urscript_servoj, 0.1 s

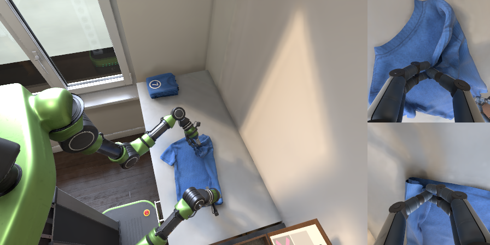R joints -29 5 100 -22 -58 -153, 555 -12 829, 20 2 -98, -98 -9 -20, 0, tips 0 -1 140, 12 3 143, -12 3 144. L joints 27 11 93 57 -92 105, 554 313 840, 16 -25 -95, 53 -79 30, 0, tips 0 4 141, 12 -6 145, -12 -7 144. Torso joints 609. Base. Camera 342 -212 1925, 15 54 -83, 97 -25 1
servoj([-0.5043, 0.0844, 1.7540, -0.3823, -1.0114, -2.6684]) # right
rq_move(255) # right
set_thumb([0.000, -0.001, 0.140]) # right
set_index([0.012, 0.003, 0.143]) # right
set_middle([-0.012, 0.003, 0.144]) # right
servoj([0.4746, 0.1850, 1.6237, 0.9960, -1.6045, 1.8387]) # left
rq_move(255) # left
set_thumb([0.000, 0.004, 0.141]) # left
set_index([0.012, -0.006, 0.145]) # left
set_middle([-0.012, -0.007, 0.144]) # left
set_torso([0.609])
set_base([0.000, 0.000, 0.0000])

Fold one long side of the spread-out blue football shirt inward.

servoj([-0.5097, 0.0796, 1.7560, -0.4037, -1.0126, -2.6456]) # right
set_thumb([0.000, 0.009, 0.135]) # right
set_index([0.012, -0.006, 0.139]) # right
set_middle([-0.012, -0.007, 0.139]) # right
servoj([0.4911, 0.2101, 1.5794, 1.0184, -1.6684, 1.7689]) # left
set_thumb([0.000, -0.007, 0.135]) # left
set_index([0.012, 0.005, 0.139]) # left
set_middle([-0.012, 0.004, 0.139]) # left
